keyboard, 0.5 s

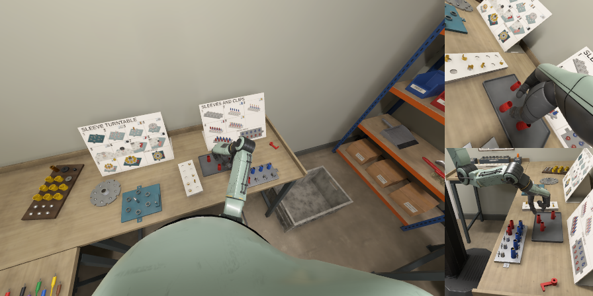R -13 797 529, -3 100 3, -77 -4 64, 14, tips 20 33 149, 20 80 150, 8 53 89, -14 49 79. Base. Head -17 52. Camera 884, 0 79 62, 100 0 0

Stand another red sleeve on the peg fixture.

> a5 f32 s3 x1
